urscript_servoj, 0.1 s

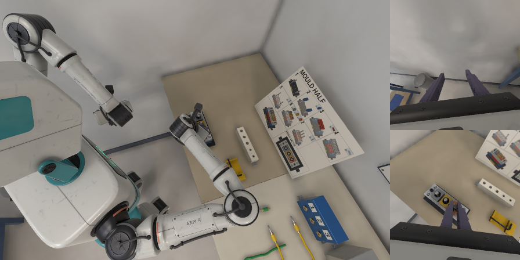R joints 100 37 -98 118 -116 79 84, 516 -123 991, 53 0 -85, 0 -100 0, 11. L joints 142 9 -123 128 -53 95 162, 274 227 1066, 1 73 -69, 96 -21 -20, 67. Torso joints 372. Base. Camera 205 -334 1780, 32 27 -91, 67 -75 1
servoj([1.7459, 0.6527, -1.7177, 2.0546, -2.0229, 1.3851, 1.4642]) # right
rq_move(234) # right
servoj([2.4819, 0.1527, -2.1428, 2.2384, -0.9259, 1.6563, 2.8204]) # left
rq_move(122) # left
set_torso([0.372])
set_base([0.000, 0.000, 0.0000])

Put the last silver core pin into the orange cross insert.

servoj([1.7359, 0.6528, -1.7234, 2.0562, -2.0377, 1.3796, 1.4703]) # right
rq_move(255) # right
set_base([0.000, 0.000, 0.0001])
